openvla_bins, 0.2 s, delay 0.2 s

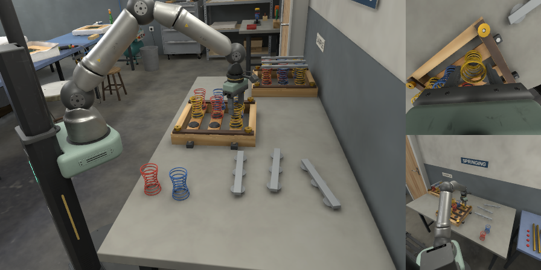R 135 -106 1212, 7 87 49, -63 42 -65, 57. Base. Camera 628, -6 -87 -48

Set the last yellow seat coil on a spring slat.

128 128 128 128 128 128 163 128 128 128
